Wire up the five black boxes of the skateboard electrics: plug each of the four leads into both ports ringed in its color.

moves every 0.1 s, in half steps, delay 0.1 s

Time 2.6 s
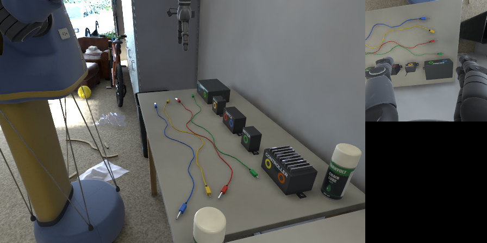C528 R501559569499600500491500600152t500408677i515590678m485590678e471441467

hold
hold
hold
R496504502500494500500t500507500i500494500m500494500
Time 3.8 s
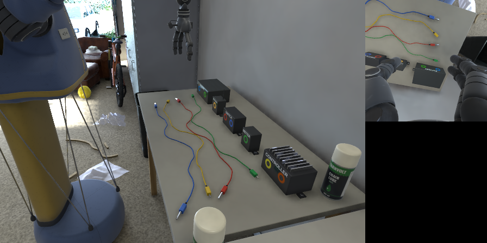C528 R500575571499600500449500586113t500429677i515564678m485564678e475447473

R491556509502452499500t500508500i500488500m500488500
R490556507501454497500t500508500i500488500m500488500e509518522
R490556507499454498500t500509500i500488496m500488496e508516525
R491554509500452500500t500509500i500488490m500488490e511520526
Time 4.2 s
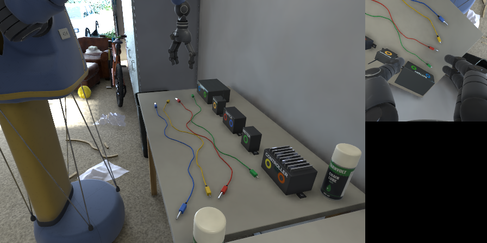C528 R498588572500600500422500563089t500438677i515550678m485550678e477450478

R491554509500454500500t500509499i500487483m500487483e512524523
R493556508502454499500t500509499i500489486m500489486e510524524
R493556508502454499500t500511493i500490492m500490492
R492556506500452500500t500512488i500490497m500490497
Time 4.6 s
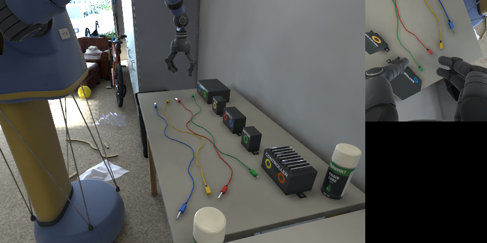C528 R497600574500600500405500532061t500449676i515533661m485533661e479454483

R490556507500452500500t500513484i500494499m500494499
R491556509499454498500t500512488i500495500m500495500
R491556509501454497500t500509494i500497500m500497500e507524532
R492556506502454499500t500507498
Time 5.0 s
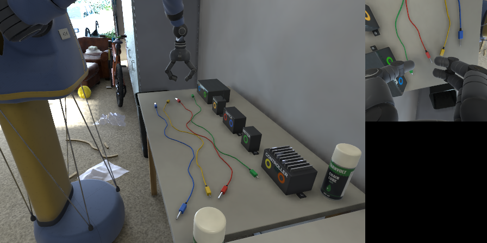C528 R496613575500600499400500497037t500466659i515526660m485526660e480459490

R492554506500456500500t500506500e519544515
R492554506500462500500t500505500e526562507
R490556507500468500500t500504500e522556509
R493550508502476499500t500504499i500498499m500498499e514544515
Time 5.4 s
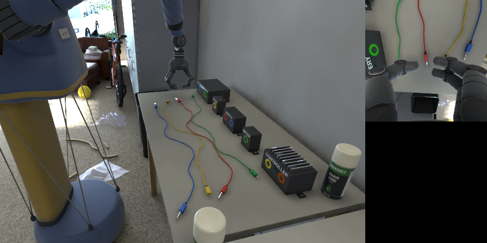C528 R495624576500600500405500470028t500473658i515524660m485524660e483467492

R493542508501484497500t500500499i500499500m500499500e517546507
R492530506499490498500t500500501i500500501m500500501e520550494
R495518503500494500500t500499501i500501501m500501501e515540490
Re508522494
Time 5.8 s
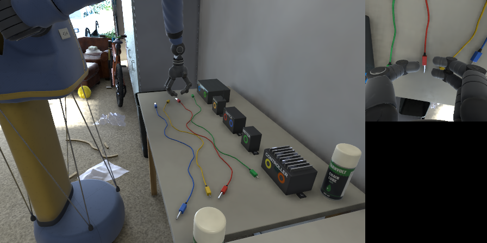C528 R493634578500600500410500456026t500475658i515523660m485523660e487477493

hold
hold
hold
hold
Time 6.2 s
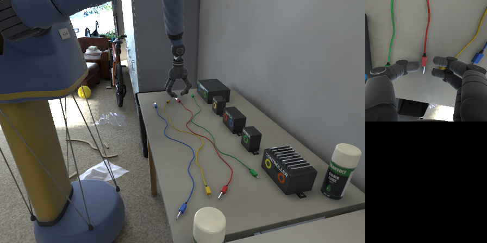C528 R493634577500600500410500456026t500475659i515524660m485524660e488478493

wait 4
R496496505
hold
hold
hold
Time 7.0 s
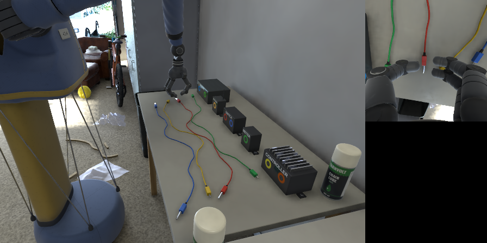C528 R493634578500600500410500456026t500475659i515524660m485524660e488478493

R502508504500492500500t500499500i500501500m500501500
R506518504500484500500
R507530505500480500500
R506534504499482498500
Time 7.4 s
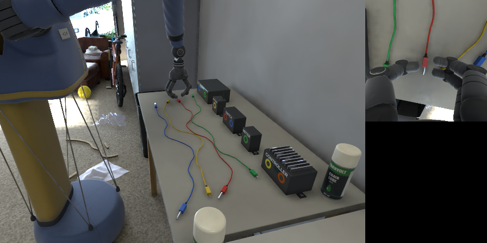C528 R494638578499600500415500448028t500474659i515525661m485525661e488480495

R502528504499490498500
R499516503
hold
hold
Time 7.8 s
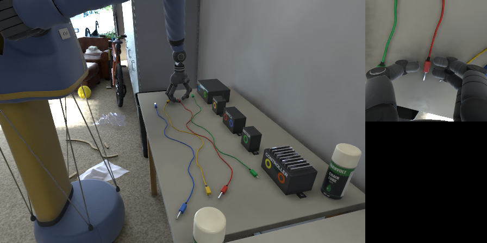C528 R495643578500600500417500444028t500474659i515525661m485525661e489483497

hold
R498502501
R498506501
R498508501
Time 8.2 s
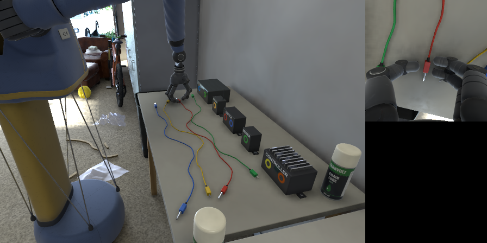C528 R495644578500600500417500444028t500474659i515525661m485525661e489484497

R499508503
R497510504
R496510502
R498496501
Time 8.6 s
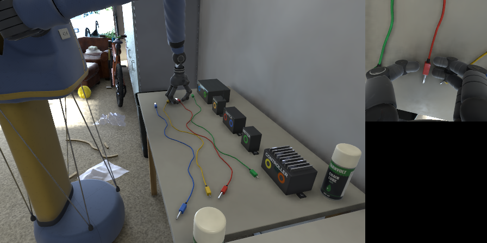C528 R495645578500600500417500444028t500474658i515524659m485524659e489485497

R499496503
hold
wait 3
R499498498t500506500i500495500m500495500
hold
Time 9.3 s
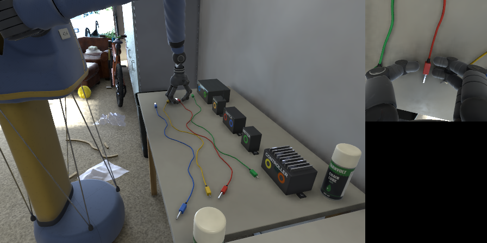C528 R495645578500600500417500444028t500474659i515524660m485524660e489485497

Ri500495500m500495500
R498498501t500503500i500495500m500495500
Rt500502500i500495500m500495500
Rt500503500i500495500m500495500
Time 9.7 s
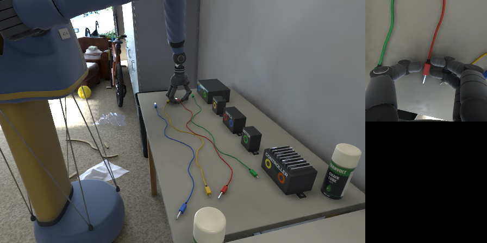C528 R495645578500600500417500444015t500480659i515518660m485518660e489485496

Rt500504500i500495500m500495500
Rt500504500i500495500m500495500
Rt500499500i500499500m500499500
Rt500506496i500494497m500494497
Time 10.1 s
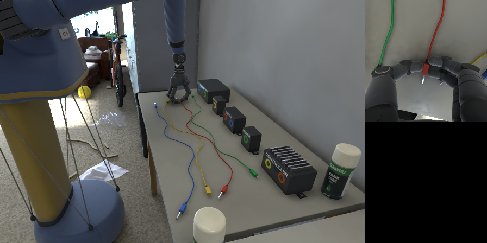C528 R495645578500600500417500444008t500483659i515513661m485514661e489485496

Rt500514491i500488493m500488493
Rt500519488i500485491m500485491
Rt500518489
Rm500485492
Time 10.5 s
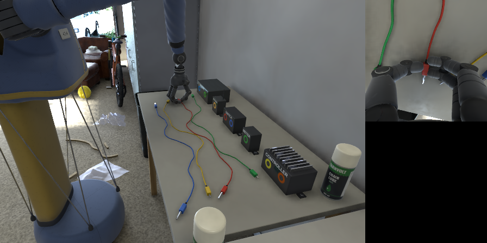C528 R495645578500600500417500444005t500484658i515511659m485513660e489485496

hold
Ri500486493m500484492
hold
hold
R498492501
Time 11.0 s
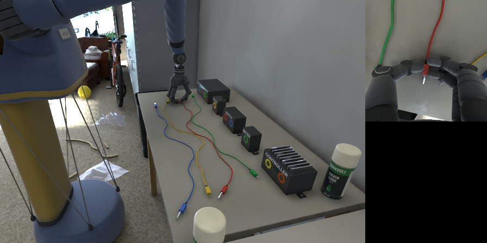C528 R495645578500600500417500444005t500484658i515511659m485513660e489485496

R500484500
R503468492500504500500
R505456484500510500500
R512446467500520500500
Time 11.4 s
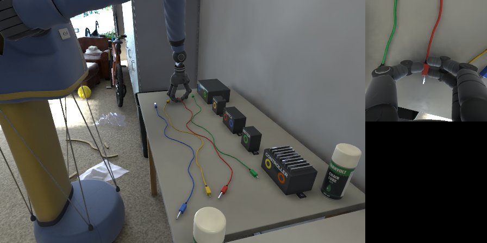C528 R496640577500600500416500446005t500484658i515511660m485513660e489481493

R519442454500528500500e498468443
R525450443500538500500e499474433
R530466435498546501500e503490427
R533482429498552501500e507506420
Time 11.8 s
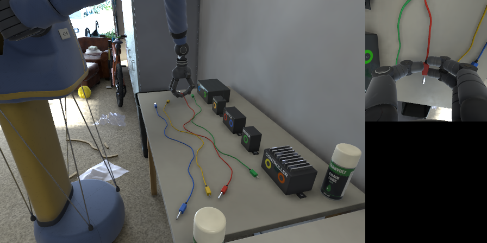C528 R500630566501600500405501467005t500484658i515511660m485513660e488475478

R533494427500554500500e507514420
R533498425500558500500e506518419
R533498425500558500500e503518422
R533498425498556501500e501520428
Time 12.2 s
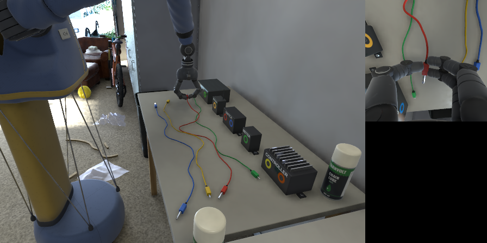C528 R507629552500600501400500502005t500484658i515511660m485513660e489477465

R532500423498556501500e499520427
R532500426500556500500e496520426
R533500425499558498500e495520428
R533500425497558499500e493520434
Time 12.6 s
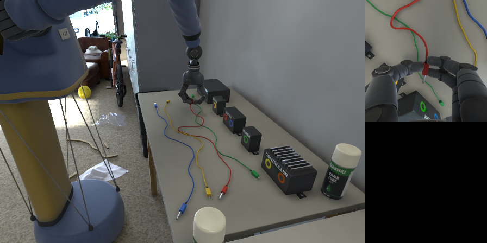C528 R515629533500600501412500548005t500484658i515511659m485513660e487481445

R533500425498558501500e491522435
R533500429500556500500e490522436
R534500431499552498500e490522440
R537506441499546498500e493524456
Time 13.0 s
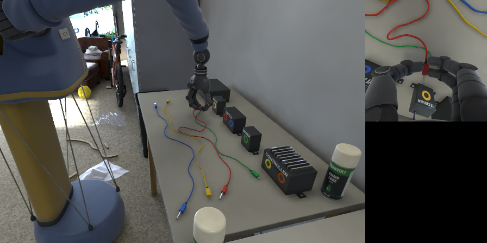C528 R522630517500600500440500580005t500484658i515511659m485513660e485485431

R541514452499540498500e498528470
R537518468500530500500e502526486
R532520479500520500500e504526495
R526514489499512498500
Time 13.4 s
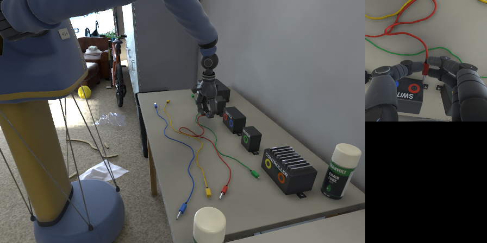C528 R531633507500600500463499593005t500484658i515511659m485513660e484489426

R515508495499508498500
hold
R498500501
hold
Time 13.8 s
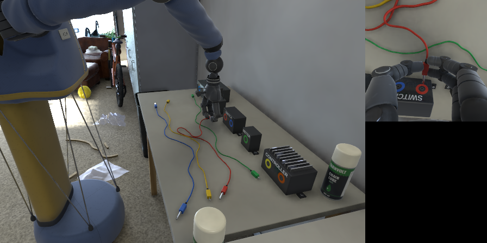C528 R534635505500600500468500595005t500484658i515511659m485513660e485491426

hold
hold
hold
hold
R506498504499500503500e505514506
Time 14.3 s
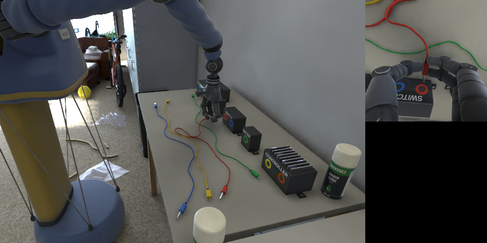C528 R534635506500600500468500595005t500484658i515510659m485513660e485491426

R513498504498498505500e509526509
R518500504e510530511
R516500505499498503500e508528507
R514498506
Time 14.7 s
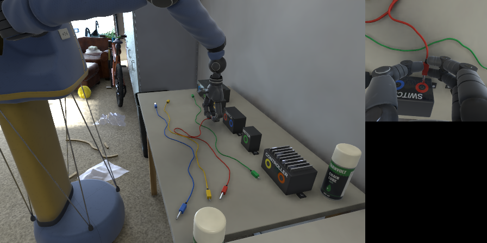C528 R537636506498600500467500595005t500484658i515510659m485513660e486494428

R514496506
R511496503
R506496504
hold
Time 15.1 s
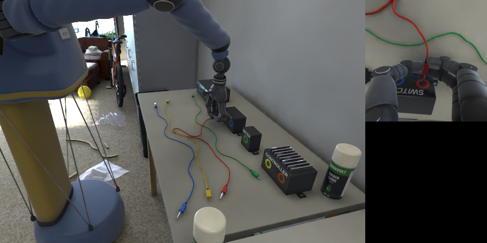C528 R540636507497600499467500594005t500484658i515510660m485513660e487496429

R499498503
hold
hold
hold
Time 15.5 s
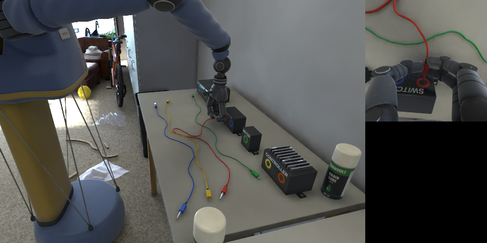C528 R541636507497600499467500594005t500484658i515511660m485513660e487496430

R502498504
R507498505
R509498504
R509498504
R509498504
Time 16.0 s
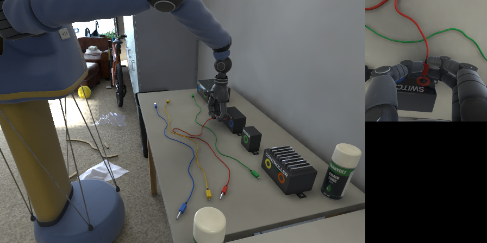C528 R542636507497600499467500594005t500484658i515511660m485513660e487497431

R510496506
R510496506
R512498505
R513498507
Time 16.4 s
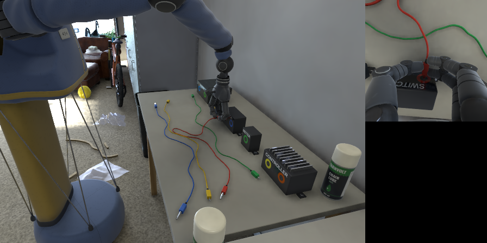C528 R544636508497600499467500594005t500484658i515511660m485513660e488497432

R514496506
R515496508
R515496508499500498500
R515496508
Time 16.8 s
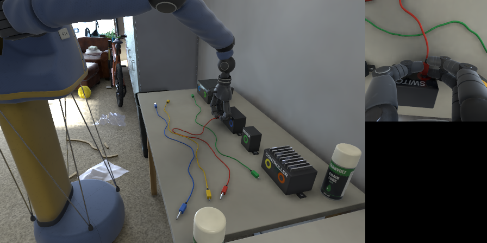C528 R546636508497600499467500594005t500484658i515510660m485513660e488498434

R515496508501500497500
R518496509
R522496509
R528496511
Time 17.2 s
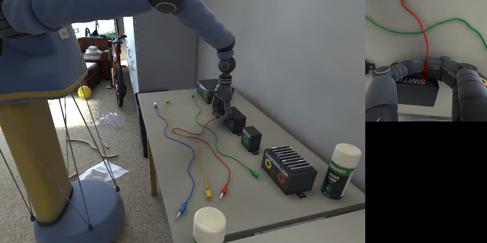C528 R547636508498600499467500594005t500484658i515510660m485513660e489498434

R501500502500500500500
R499498503
hold
hold
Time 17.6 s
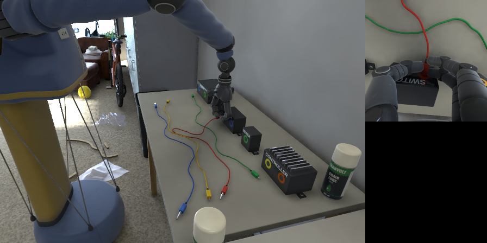C528 R547636508498600500466500594005t500484658i515510659m485513660e488498433

hold
hold
R501496506
R498496505
R495496503
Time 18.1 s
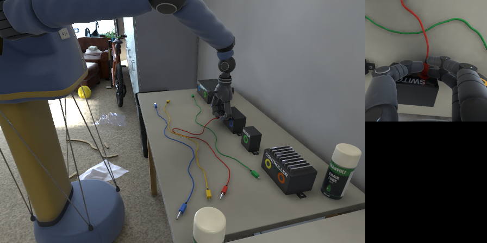C528 R547636508498600500466500594005t500484659i515510659m485512660e488498433

hold
R495496503
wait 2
R498496505
R503496505
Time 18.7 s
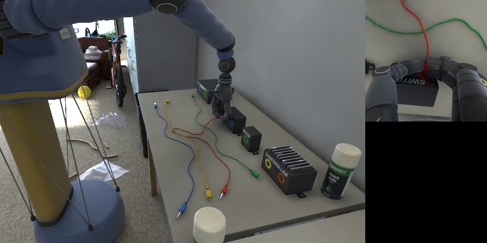C528 R547636508498600500466500594005t500484659i515510659m485512660e488498433

hold
R503496505
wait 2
Rt500516490i500489493m500487492
R505496504t500504497i500501498m500498497
Rt500491500i500514500m500512499
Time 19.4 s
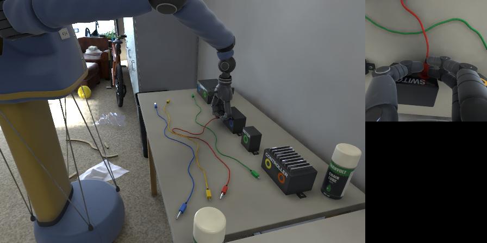C528 R547636508498600500466500594005t500484658i515511659m485513660e488498433

R503496505t500485500i500514500m500514500
R500494504t500484501i500517502m500517501
R496494505t500492500i500510501m500516501
R493490504t500498501i500505501m500513501
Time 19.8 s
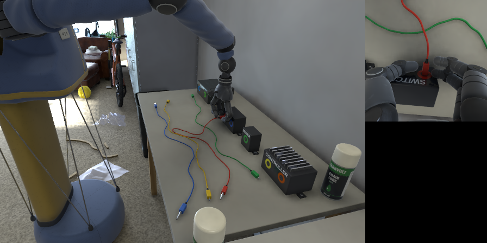C528 R547636509498600500466500594037t500468659i515528660m485528659e488498433

R490484498499502498500t500501500m500509501
R485474488501500497500m500500501
R477470476m500495500
R474468457e481480454
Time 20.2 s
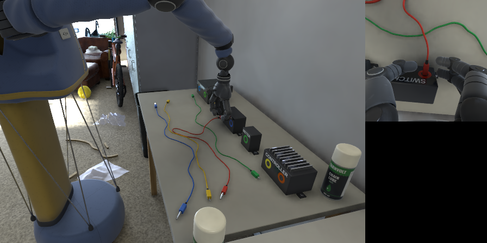C528 R544632506499600500466500594039t500469659i515529660m485533660e486495428

R475470438500498500500e476480445
R485478418499496503500m500498500e474484441
R495488402496496506500e475494443
R508496393496498506500e479514446
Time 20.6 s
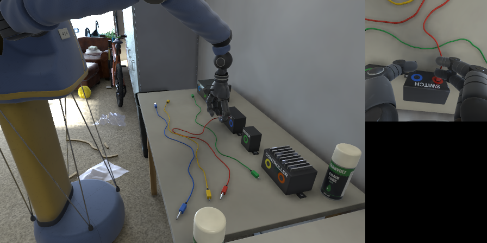C528 R541628492499600500465500593038t500469659i515529660m485530660e482491418

R517502388496498509500e480532443
R521504384496496509500
R521502384496496509500
R520500384495496507500
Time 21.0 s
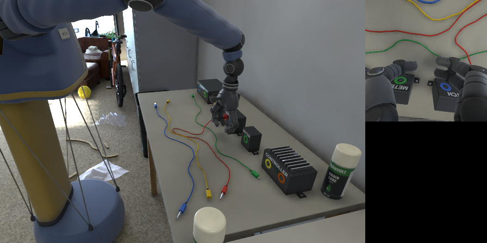C528 R544629467493600498462499593037t500469659i515529660m485529660e476495406

R521500384495496507500e490506480
R520502384495498507500e495504489
R521502384495498507500e497504495
R521502384495496507500
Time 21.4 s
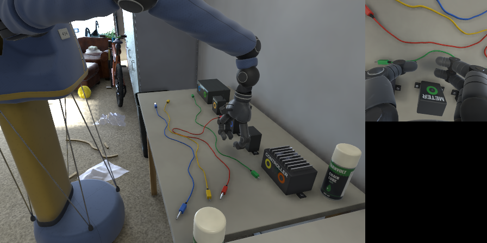C528 R549630439486599495460499592037t500469659i515529660m485529660e472495399

R520504389495496507500
R518510394494498505500
R516512404495498503500
R513516424496498502500e509522509
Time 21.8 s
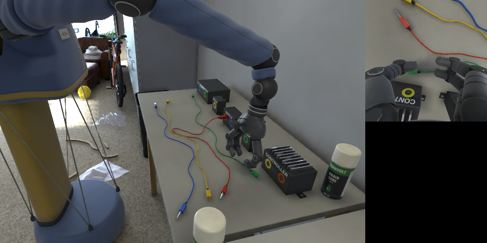C528 R553632415482598492458499591037t500469659i515529660m485529660e472498398

R508518442e510520511
R506514463497498499500
R503508479
hold
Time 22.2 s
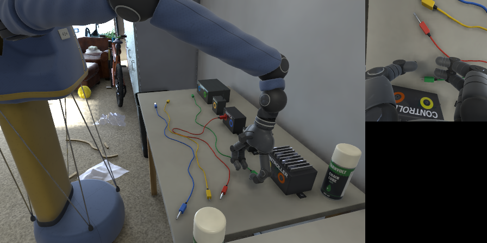C528 R555636406481598492457500590037t500469659i515529660m485529660e473500398

hold
hold
hold
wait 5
R496494500
